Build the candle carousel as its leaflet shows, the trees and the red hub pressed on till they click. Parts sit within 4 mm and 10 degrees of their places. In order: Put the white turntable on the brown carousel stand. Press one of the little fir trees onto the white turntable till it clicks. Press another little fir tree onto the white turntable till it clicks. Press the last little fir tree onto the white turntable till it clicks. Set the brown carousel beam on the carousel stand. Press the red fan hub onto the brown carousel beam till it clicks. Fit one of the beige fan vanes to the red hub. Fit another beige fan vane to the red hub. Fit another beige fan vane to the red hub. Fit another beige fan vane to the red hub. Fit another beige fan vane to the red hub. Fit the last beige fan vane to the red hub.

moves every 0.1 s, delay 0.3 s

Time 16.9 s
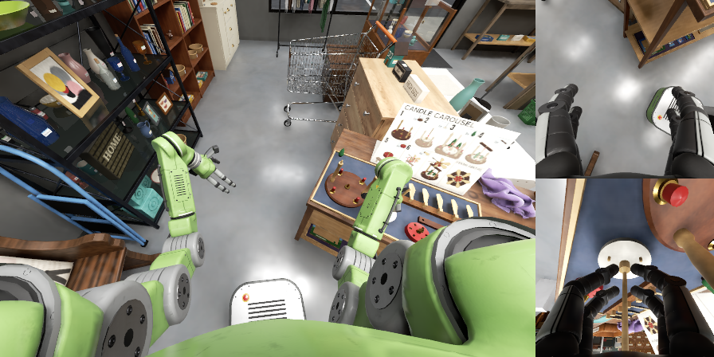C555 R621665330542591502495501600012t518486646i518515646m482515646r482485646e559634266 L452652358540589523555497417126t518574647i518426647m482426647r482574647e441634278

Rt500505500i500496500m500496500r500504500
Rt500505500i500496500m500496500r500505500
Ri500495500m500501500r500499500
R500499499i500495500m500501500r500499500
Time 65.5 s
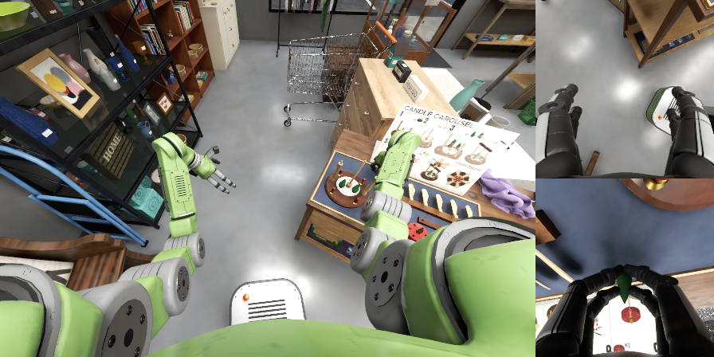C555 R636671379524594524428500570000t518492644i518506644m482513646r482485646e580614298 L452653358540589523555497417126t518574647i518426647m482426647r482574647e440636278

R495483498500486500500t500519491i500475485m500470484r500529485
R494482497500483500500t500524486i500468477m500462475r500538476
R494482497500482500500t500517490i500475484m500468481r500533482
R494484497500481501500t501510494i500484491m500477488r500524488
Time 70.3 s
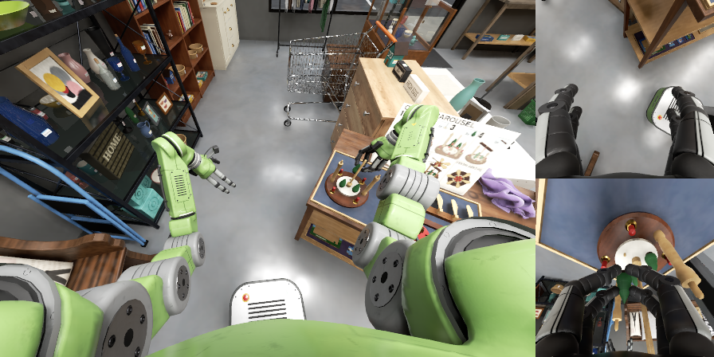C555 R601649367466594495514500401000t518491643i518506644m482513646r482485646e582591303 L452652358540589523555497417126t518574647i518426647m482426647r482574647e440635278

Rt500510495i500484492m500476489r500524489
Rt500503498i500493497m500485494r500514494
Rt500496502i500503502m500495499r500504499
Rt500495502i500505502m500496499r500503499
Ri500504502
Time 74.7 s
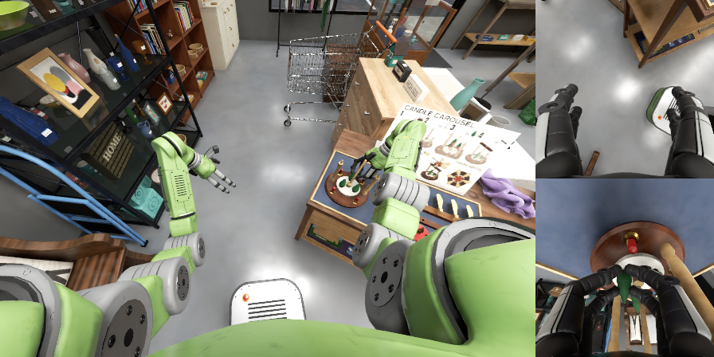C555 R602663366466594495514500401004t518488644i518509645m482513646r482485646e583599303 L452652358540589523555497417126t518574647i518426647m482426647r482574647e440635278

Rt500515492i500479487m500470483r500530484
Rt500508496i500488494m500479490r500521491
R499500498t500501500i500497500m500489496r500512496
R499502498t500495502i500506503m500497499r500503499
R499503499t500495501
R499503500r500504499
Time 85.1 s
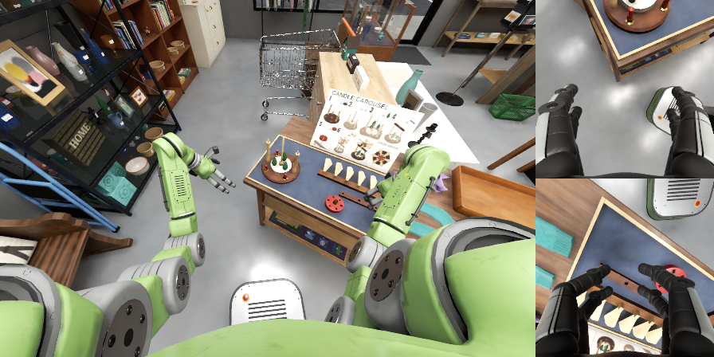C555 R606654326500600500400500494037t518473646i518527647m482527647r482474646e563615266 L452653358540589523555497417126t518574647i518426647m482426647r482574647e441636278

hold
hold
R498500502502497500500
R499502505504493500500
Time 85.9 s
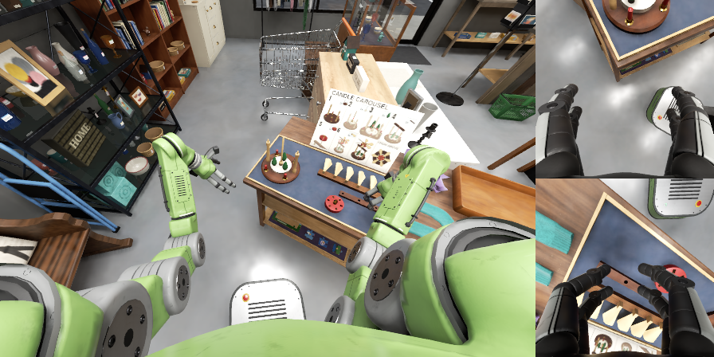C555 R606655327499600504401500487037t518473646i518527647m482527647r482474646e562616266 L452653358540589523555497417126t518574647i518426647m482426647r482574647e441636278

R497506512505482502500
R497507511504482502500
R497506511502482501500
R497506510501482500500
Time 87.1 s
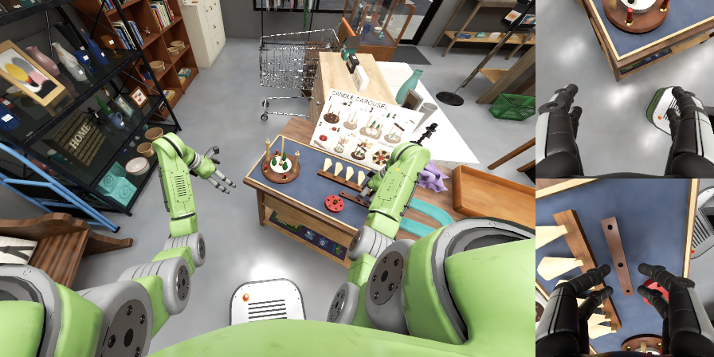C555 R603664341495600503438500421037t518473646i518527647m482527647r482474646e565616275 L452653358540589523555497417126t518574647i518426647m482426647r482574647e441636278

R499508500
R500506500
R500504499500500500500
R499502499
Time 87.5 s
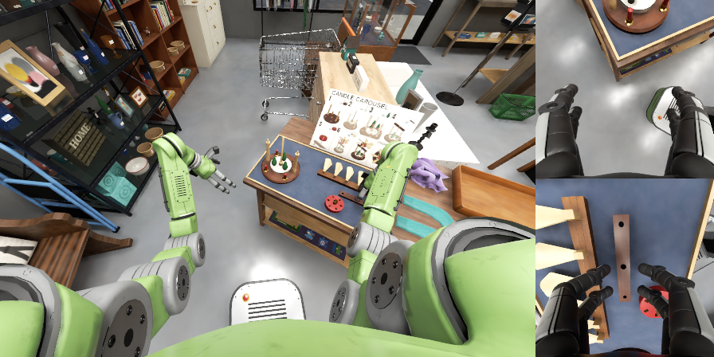C555 R602668343500600500450500413037t518473646i518527647m482527647r482474646e564617276 L452653358540589523555497417126t518574647i518426647m482426647r482574647e440636278

R499501499
hold
hold
hold
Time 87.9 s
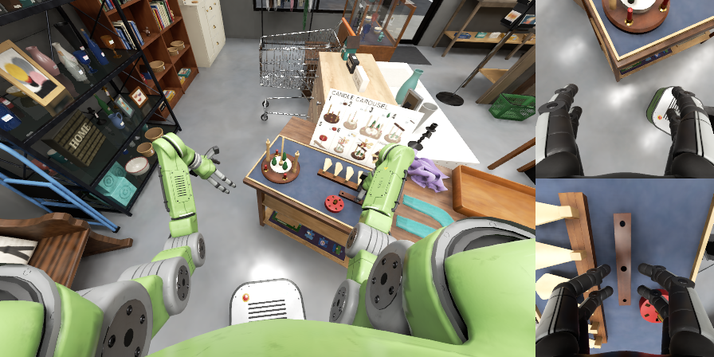C555 R602670343500600500450500413037t518473646i518527647m482527647r482474646e564618276 L452653358540589523555497417126t518574647i518426647m482426647r482574647e440636278

hold
R500499499
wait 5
R502505498
R503511498
R503516498
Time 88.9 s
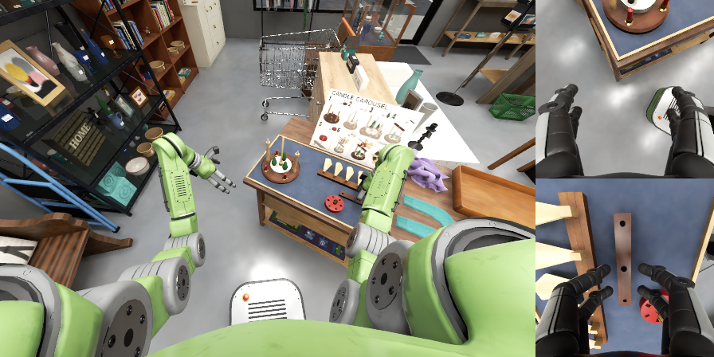C555 R602670343500600500450500413037t518473646i518527647m482527647r482474646e565618276 L452653358540589523555497417126t518574647i518426647m482426647r482574647e441636278

R501517498
R499514499
R499509499
hold
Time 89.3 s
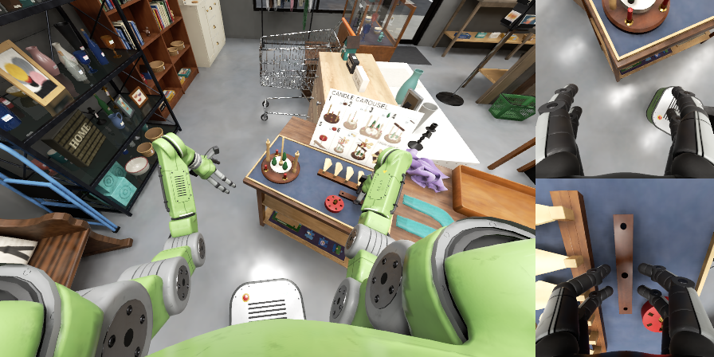C555 R603676342500600500450500413037t518473646i518527647m482527647r482474646e565620276 L452653358540589523555497417126t518574647i518426647m482426647r482574647e440636278

hold
hold
Rt500502500i500496500m500497500r500502500
Rt500504500i500494500m500495500r500504500
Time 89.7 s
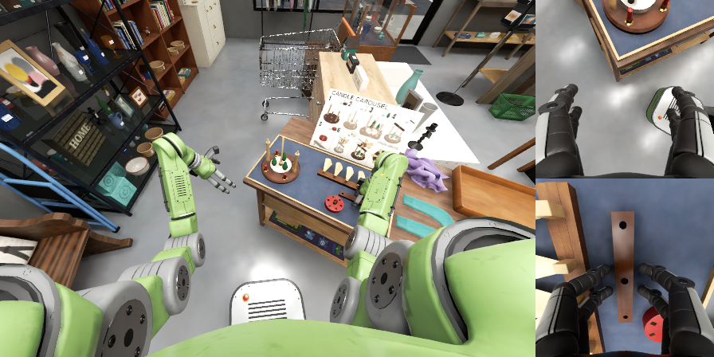C555 R603679343500600500450500413037t518473646i518527647m482527647r482474646e565621276 L452653358540589523555497417126t518574647i518426647m482426647r482574647e441636278

Rt500504500i500494500m500495500r500504500
Rt500504500i500494500m500495500r500504500
Rt500504500i500494500m500495500r500504500
Rt500504500i500494500m500495500r500504500
Rt500499500i500499499m500495500r500505500
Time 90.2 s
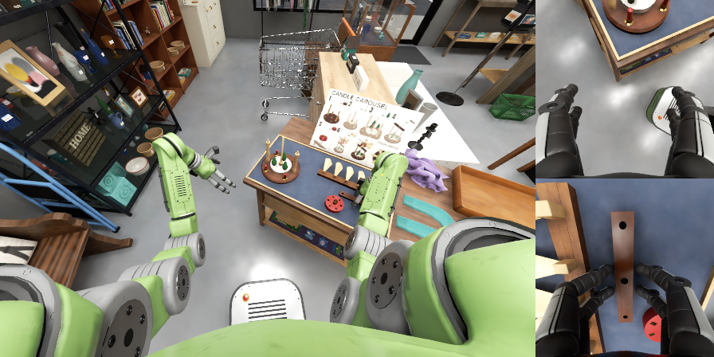C555 R603679342500600500450500413028t518477646i518521647m482522647r482477646e565621276 L452653358540589523555497417126t518574647i518426647m482426647r482574647e440636278

Rt500505498i500490496m500492497r500507497
Rt500517493i500475488m500477489r500523490
Rt500527488i500463480m500464480r500536481
R500499499t500529486i500461477m500462478r500539478
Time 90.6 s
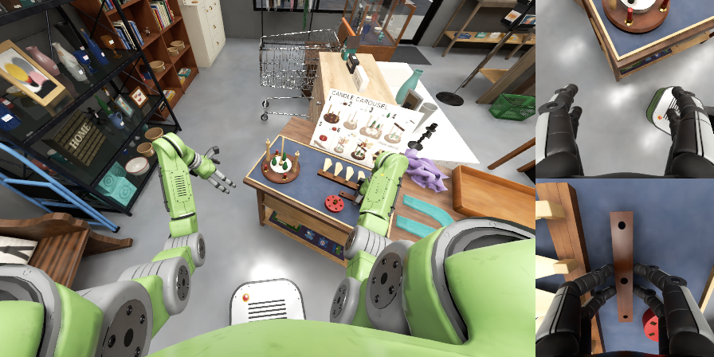C555 R603679343500600500450500413023t518479646i518518647m482518647r482480647e565621276 L452653358540589523555497417126t518574647i518426647m482426647r482574647e441636278

R500498499
R500496499
R500494499
R499492499
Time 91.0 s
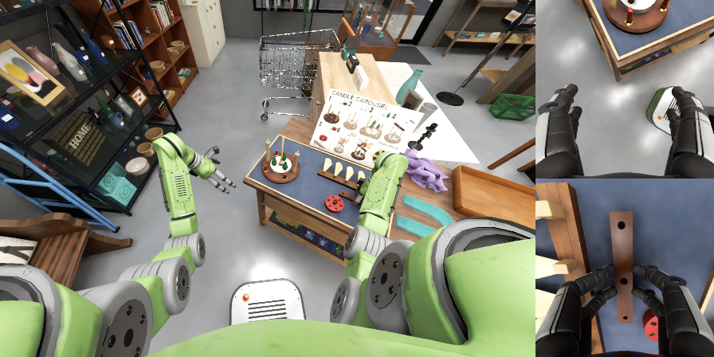C555 R603679342500600500450500413019t518481646i518516646m482517646r482481646e565621276 L452653358540589523555497417126t518574647i518426647m482426647r482574647e440636278

R499494499
hold
hold
hold
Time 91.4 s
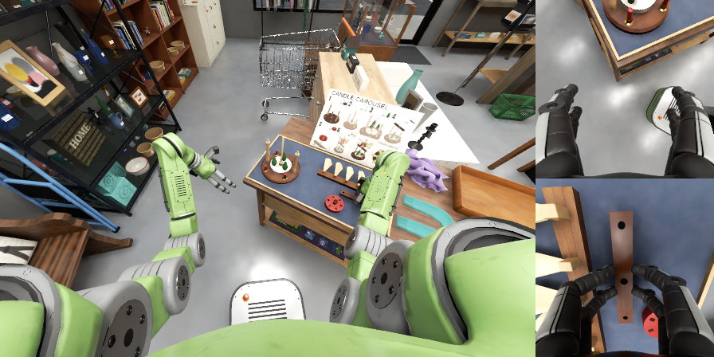C555 R603676343500600500450500413019t518481646i518516646m482517646r482481646e565620276 L452653358540589523555497417126t518574647i518426647m482426647r482574647e440636278

R494490502
R487481506501499500500
R477473512501497500500
R469468516500497500500
R464465519500497500500
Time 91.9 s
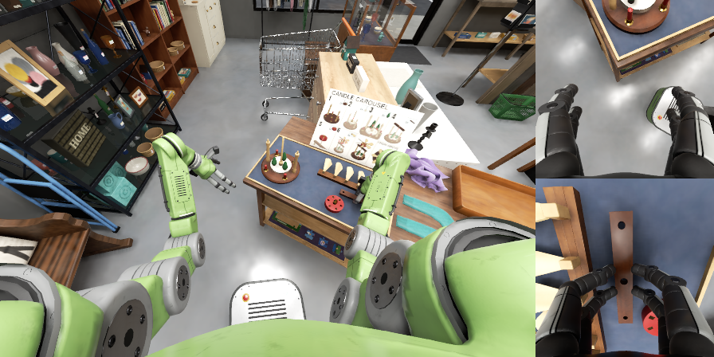C555 R602675343500600500450500413019t518481646i518516646m482517646r482481646e564620276 L452653358540589523555497417126t518574647i518426647m482426647r482574647e440636278

R462465521500496501500
R462465521500496501500
R462466520500497501500
R462467520
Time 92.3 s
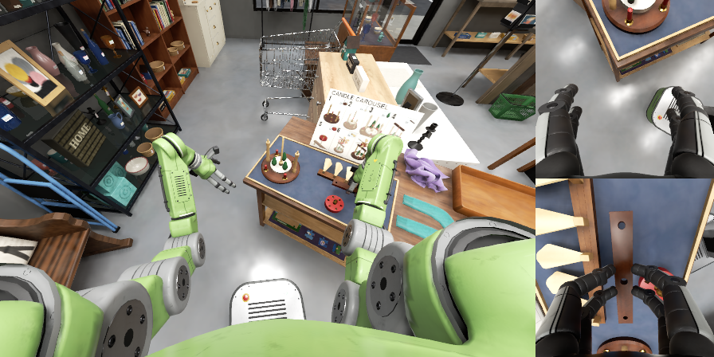C555 R589661351500600501454501411019t518481646i518516646m482517646r482481646e560613281 L452653358540589523555497417126t518574647i518426647m482426647r482574647e441636278

R461466520500499500500
R460467520e487471520 Le500499502
R460468520500501500500e486469520
R460469520500502500500e486468521 Le500498500
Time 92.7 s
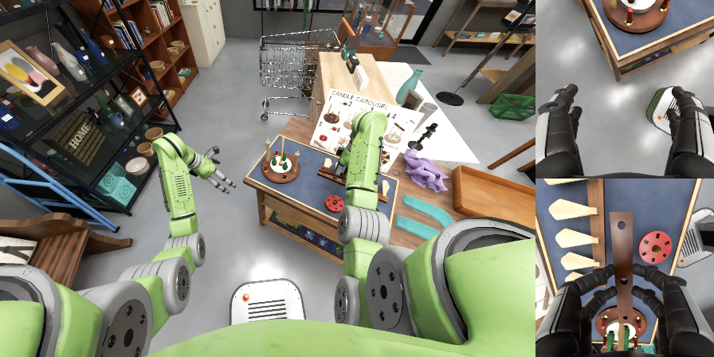C555 R572646360500600501458501409019t518481646i518516646m482517646r482481646e556604288 L452653358540589523555497417126t518574647i518426647m482426647r482574647e441636278

R459470521500503500500e484471522 Le500500500
R458471521500503500500
R457473522501503500500
R456476522501503501500
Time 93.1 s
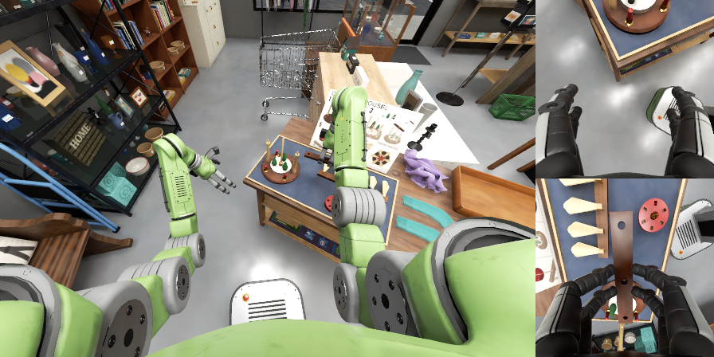C555 R555634370501600500456500410019t518481646i518516646m482517646r482481646e550592297 L452654358540589523555497417126t518574647i518426647m482426647r482574647e441636278

R456479522501503501500
R457483522501502501500
R458489522501502501500
R465497519
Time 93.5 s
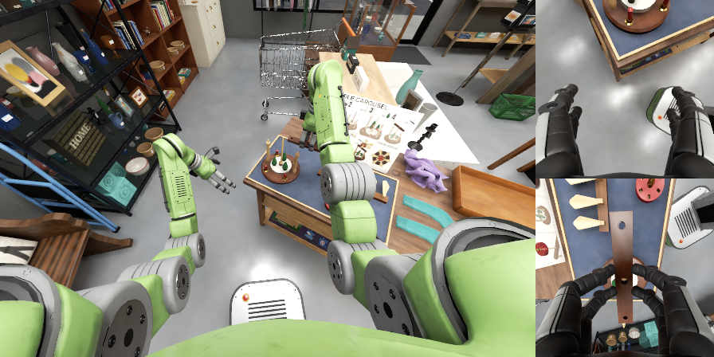C555 R539624378501600500452500412019t518481646i518516646m482517646r482481646e544584305 L452653358540589523555497417126t518574647i518426647m482426647r482574647e441636278

R473506515501501500500
R484511509
R493512504
R499509500
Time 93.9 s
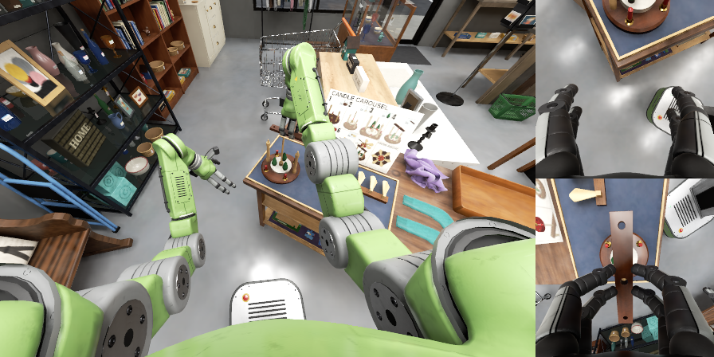C555 R520620389501600499450500414019t518481646i518516646m482517646r482481646e534578317 L452653358540589523555497417126t518574647i518426647m482426647r482574647e441636277

R501505498501500500500
R501502498
hold
hold
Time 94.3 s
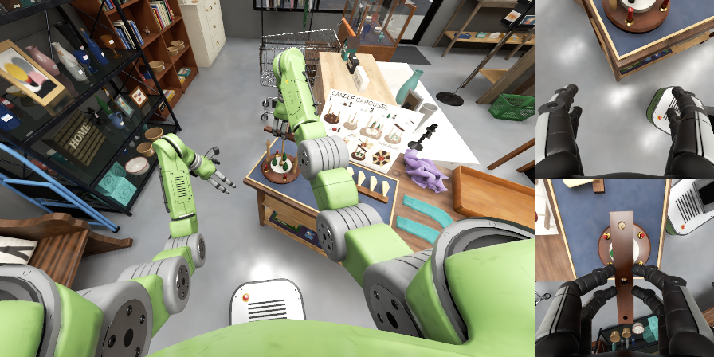C555 R517624391501600500449500414019t518481646i518516646m482517646r482481646e532581317 L452653358540589523555497417126t518574647i518426647m482426647r482574647e441636277

hold
hold
hold
hold
hold
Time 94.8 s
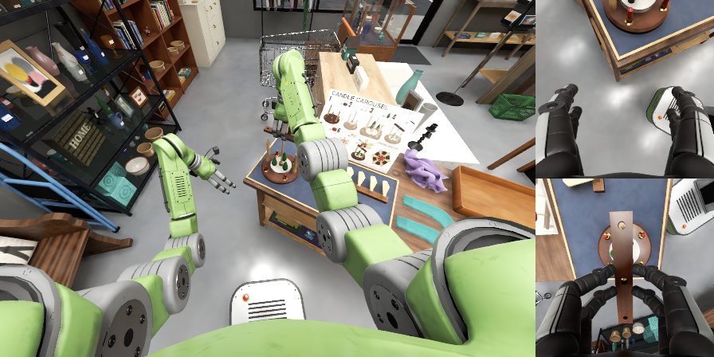C555 R517625391501600500449501414019t518481646i518516646m482517646r482481646e532581317 L452653358540589523555497417126t518574647i518426647m482426647r482574647e441636277

R501499498
R502499498
Rt500528485i500462478r500538477
hold
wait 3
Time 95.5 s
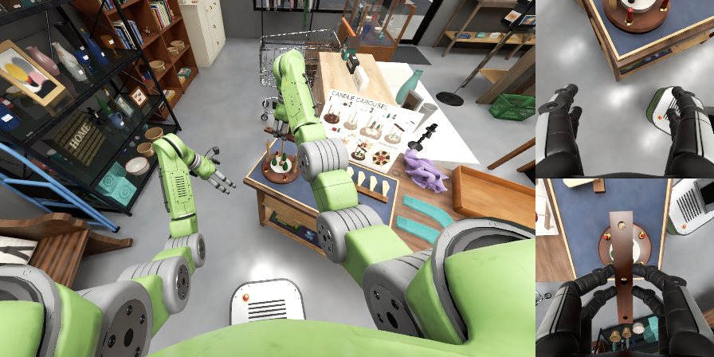C555 R517625391501600500449501414019t518481646i518517646m482517646r482482645e532581317 L452653358540589523555497417126t518574647i518426647m482426647r482574647e441636277

hold
R501502498 Le499504504
R501506498
R501510498
R501512498501500500500
R501518498
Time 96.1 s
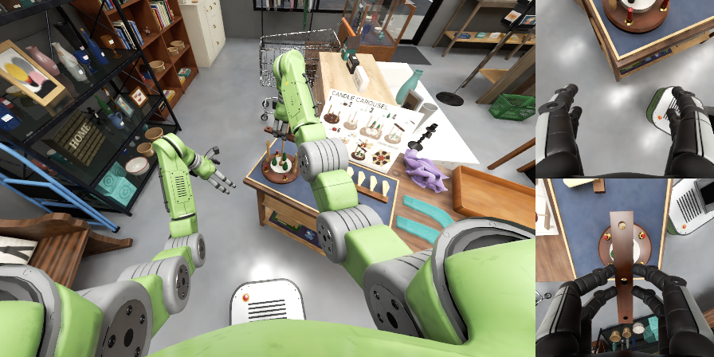C555 R517624391501600500449501414019t518482645i518517646m482517646r482482645e532581317 L452652358540589523555497417126t518574647i518426647m482426647r482574647e441636278

R500520498
R500518498
R500515498
R501512498
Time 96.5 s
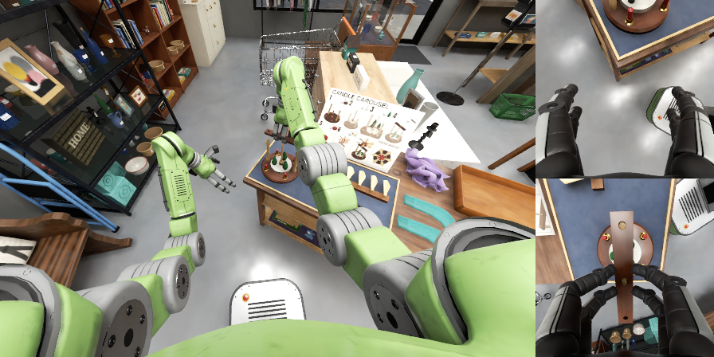C555 R517631391501600501449501414019t518482645i518517646m482517646r482482645e532587317 L452652358540589523555497417126t518574647i518426647m482426647r482574647e441635278

R501509499
R501509498
R500509498
R500506498
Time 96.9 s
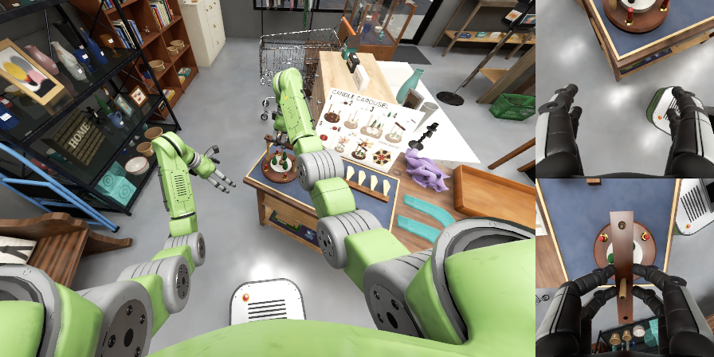C555 R517637391501600501449501414019t518482645i518517646m482517646r482482645e533591316 L452652358540589523555497417126t518574647i518426647m482426647r482574647e441635278

hold
R501499498
hold
hold
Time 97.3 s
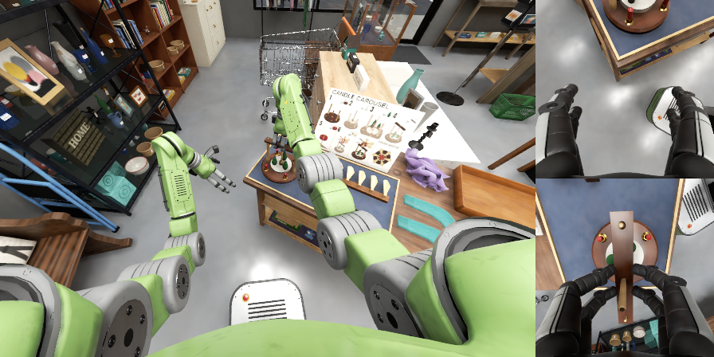C555 R517640391501600501449501414019t518482645i518517646m482517646r482482645e533592316 L452652358540589523555497417126t518574647i518426647m482426647r482574647e441635278

Rt500515494i500479491m500479491r500521491
Rt500499500i500499500m500499500r500501500
Ri500501500m500501500r500499500
Rt500499500i500501500m500501500r500499500
Rt500499500i500501500m500501500r500499500
Rt500498500i500502500m500502500r500498500
Rt500497500i500503500m500503500r500497500
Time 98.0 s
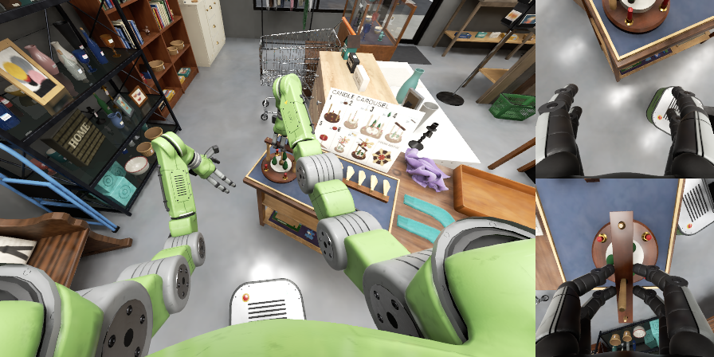C555 R517640391501600501449501414024t518479646i518519647m482519646r482479646e533592316 L452652358540589523555497417126t518574647i518426647m482426647r482574647e441635278

hold
Rt500499500i500504500m500504500
Rt500499500r500499500
Ri500503500
Rt500499501r500499501
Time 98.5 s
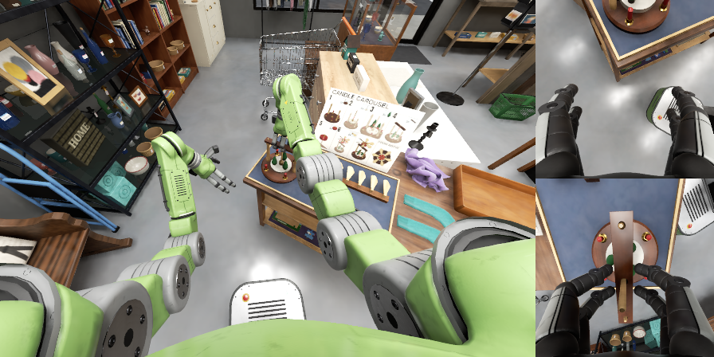C555 R517640391501600501449501414030t518476646i518522647m482522646r482476646e533592316 L452652358540589523555497417126t518574647i518426647m482426647r482574647e441635278

Rm500501500
Rr500499500
hold
R502495498t500495500i500505500m500505500r500495500
R503487497500501501500t500489500i500511500m500511500r500489500
R509482493502503503500t500485500i500515500m500515500r500484500
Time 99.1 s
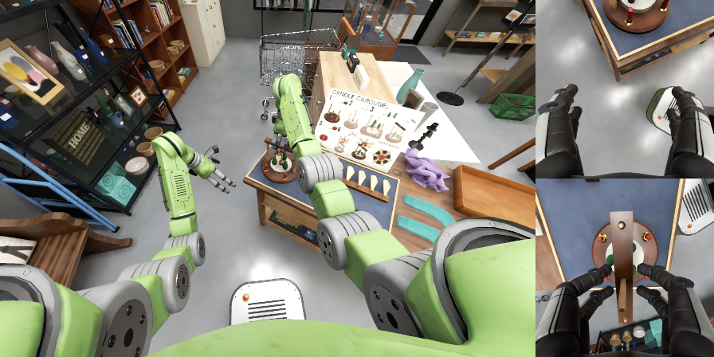C555 R517640391501600501449501414034t518475647i518525647m482525647r482475646e533592316 L452652358540589523555497417126t518574647i518426647m482426647r482574647e441635278

R519483486504505506500t500483500i500517500m500517500r500482500
R529490477505508508500t500485500i500516500m500516500r500484500
R536498468506510510500
R539505463506511510500
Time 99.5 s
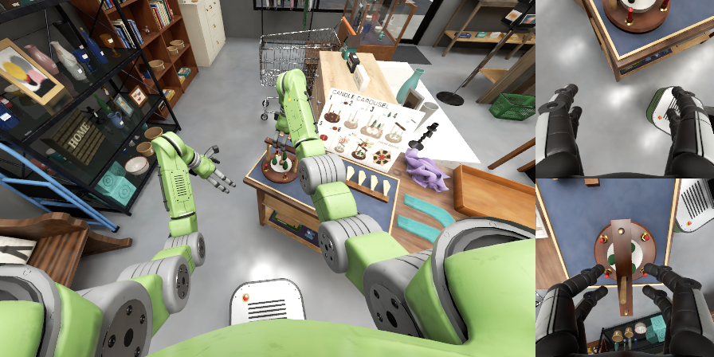C555 R520635389498600503447502415059t518462647i518537647m482537647r482462647e534592314 L452652358540589523555497417126t518574647i518426647m482426647r482574647e441635278

R538510461505513508500
R537514461504514505500r500499500
R536517462503515504500
R535518462502515503500
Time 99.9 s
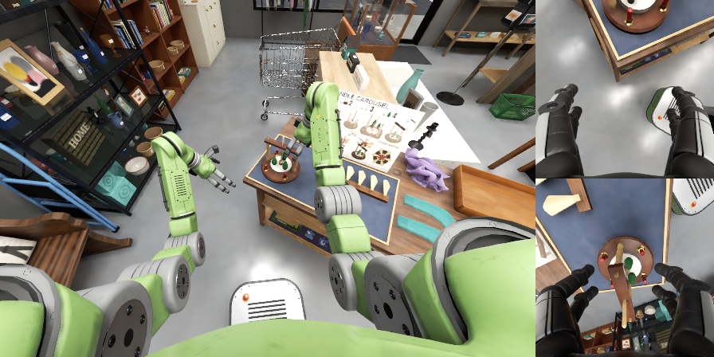C555 R536635375485598516432502426084t518450647i518550647m482550647r482450647e546608295 L452652358540589523555497417126t518574647i518426647m482426647r482574647e440635278

R536518462501515502500
R536519462501515502500
R535520462501516502500
R534521463501516501500
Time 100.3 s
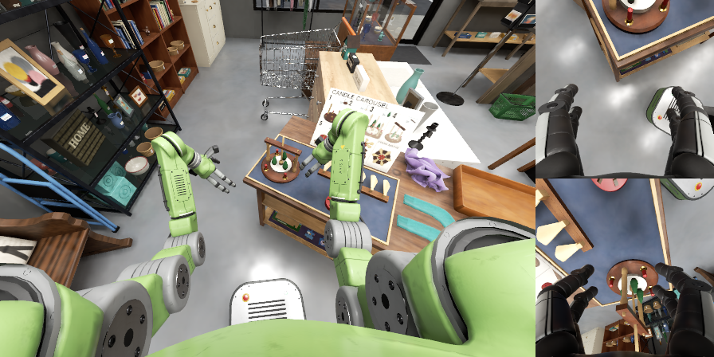C555 R551642359485596524418501443085t518449647i518550647m482550647r482449647e552620277 L452652358540589523555497417126t518574647i518426647m482426647r482574647e441635279

R534523463500516500500
R531525468498515499500
R526527474496514499500
R520527482496511499500
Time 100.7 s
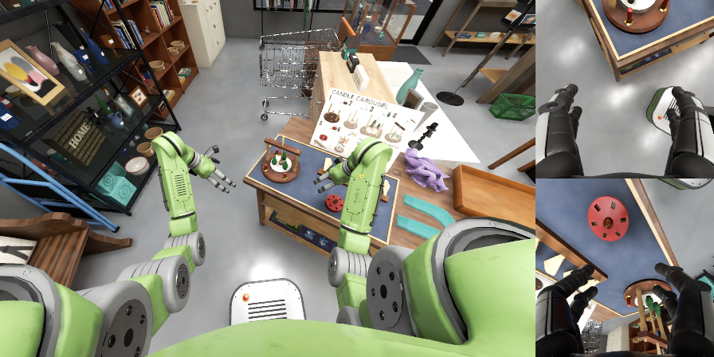C555 R566651344489595529407500463085t518449647i518550647m482550647r482449647e552629261 L452652358540589523555497417126t518574647i518426647m482426647r482574647e440635279

R512523490497507499500
R506517496498504499500
R502511499
R500506499
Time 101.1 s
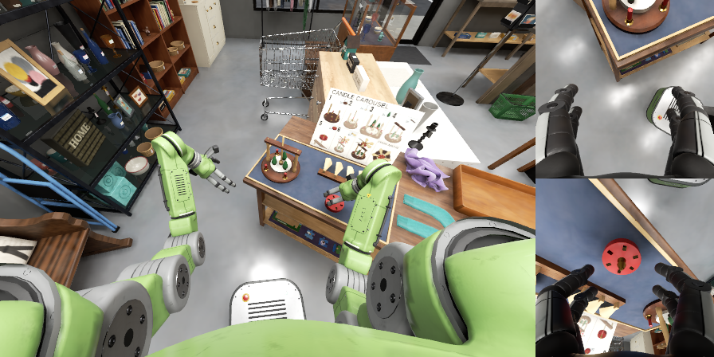C555 R574662336494596526402500479085t518449647i518550647m482550647r482449647e551633254 L452652358540589523555497417126t518574647i518426647m482426647r482574647e440635279

R500503499
hold
hold
hold
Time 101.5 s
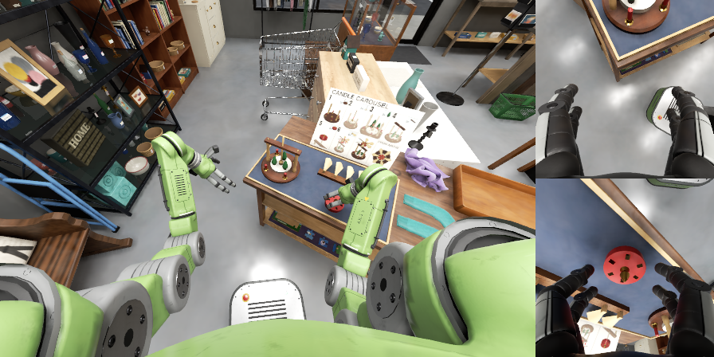C555 R575666336495597526402500480085t518449647i518550647m482550647r482449647e550634253 L452652358540589523555497417126t518574647i518426647m482426647r482574647e441635279

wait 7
R499500500
hold
hold
hold
hold
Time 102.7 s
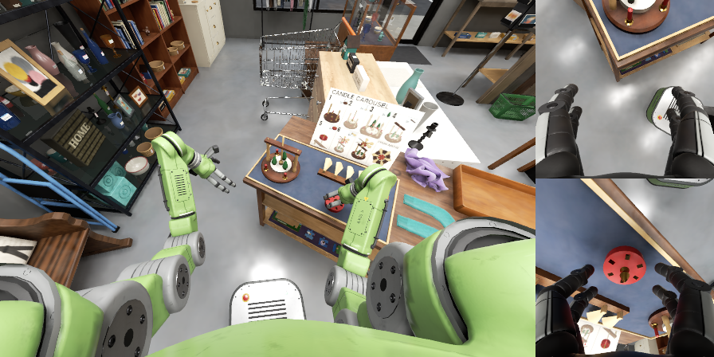C555 R575666336495597526402500480085t518449647i518550647m482550647r482449647e551634254 L452652358540589523555497417126t518574647i518426647m482426647r482574647e441635279

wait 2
R500508501
R499517503499500500500
R499520504
R499519503
R500514501
R500508500
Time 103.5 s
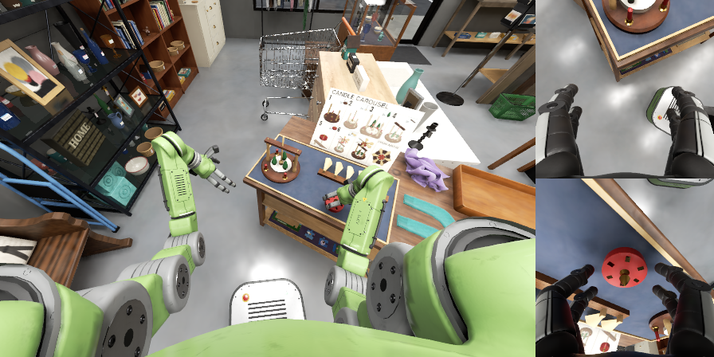C555 R575671337495597525402500480085t518449647i518550647m482550647r482449647e551636254 L452652358540589523555497417126t518574647i518426647m482426647r482574647e441635279

R500504500
hold
hold
Rt500503500i500498500m500497500r500502500
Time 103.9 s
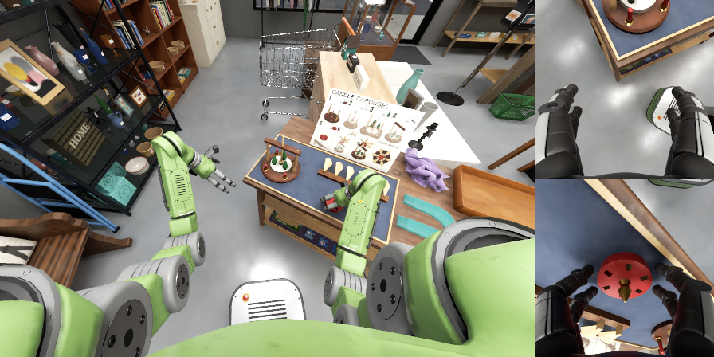C555 R575676338495597525402500480085t518449647i518550647m482550647r482449647e550637253 L452652358540589523555497417126t518574647i518426647m482426647r482574647e441635279

Rt500505500i500496500m500495500r500505500
hold
Ri500496500m500495500r500505500
Rt500501500i500496500m500495500r500505500
Rt500501500i500496500m500495500r500505500
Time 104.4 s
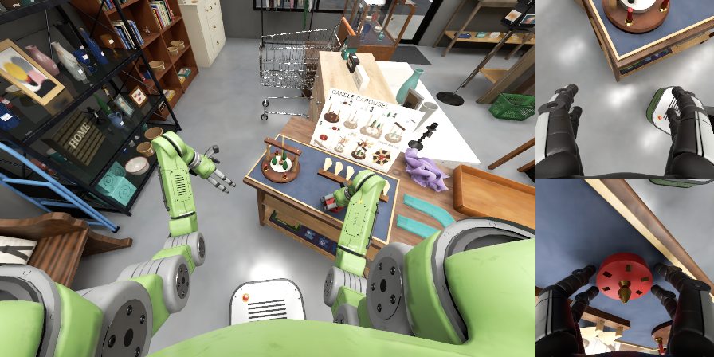C555 R574677338495597525402500480078t518454647i518548647m482547647r482453647e550637253 L452652358540589523555497417126t518574647i518426647m482426647r482574647e441635279

Rt500502500i500495500m500495500r500505500
Rt500503500i500495500m500499500r500499500
Rt500504500i500495500m500501500r500499500
R500499499t500504500i500501500
Rt500505499i500493499m500493499r500508499
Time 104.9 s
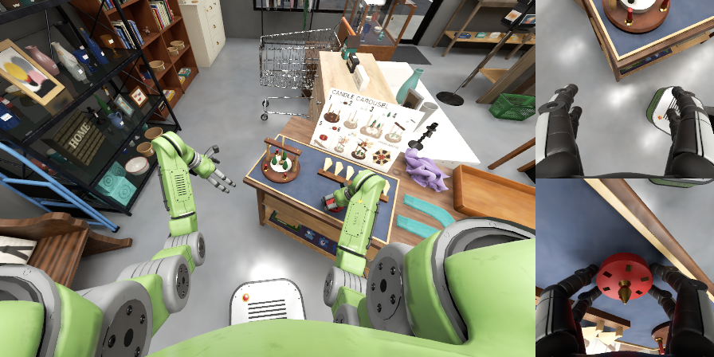C555 R574677338495597525402500480070t518457647i518542647m482542647r482456647e550637253 L452652358540589523555497417126t518574647i518426647m482426647r482574647e441635279

Rt500516497i500475495m500475495r500525496
Rt500527494i500458488m500459489r500540490
Rt500531492i500454485m500456486r500544487
Ri500456485
R500498499
R500496499
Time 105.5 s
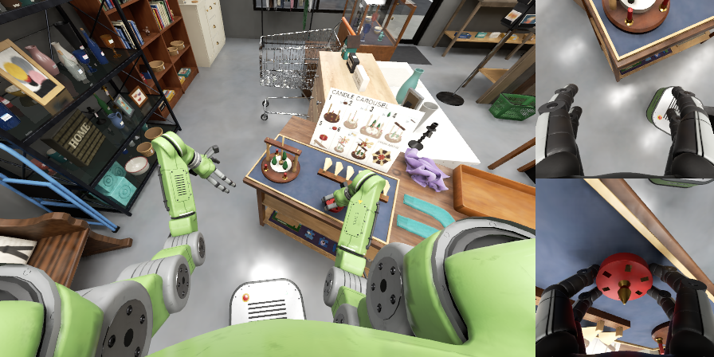C555 R574677338495597525402500480064t519459646i518540646m482539646r482458646e550637253 L452652358540589523555497417126t518574647i518426647m482426647r482574647e440635279

R500494499
R500492499
R500494499
hold
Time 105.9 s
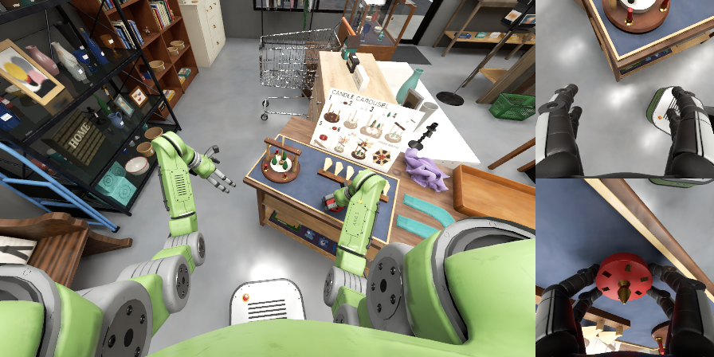C555 R575676338495597525402500480064t519460646i518540646m482539646r482458646e550637254 L452652358540589523555497417126t518574647i518426647m482426647r482574647e440635279

hold
R495490503500499500500
R489479509
R481470517500498500500
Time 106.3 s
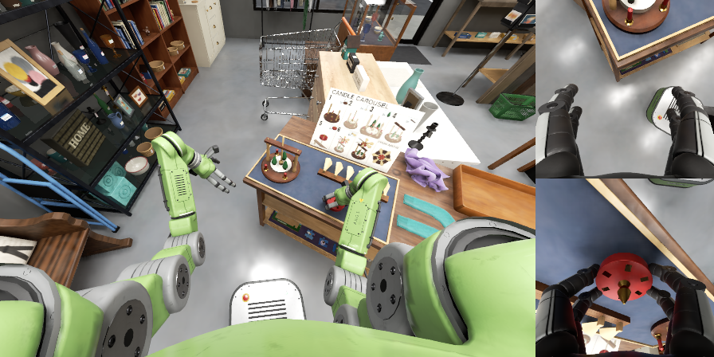C555 R575674338495597525402500480064t519460646i518540646m482539646r482458646e551636254 L452652358540589523555497417126t518574647i518426647m482426647r482574647e441635279

R474465522500497500500
R470462525500497500500
R468461527500498500500
R468462528500498501500
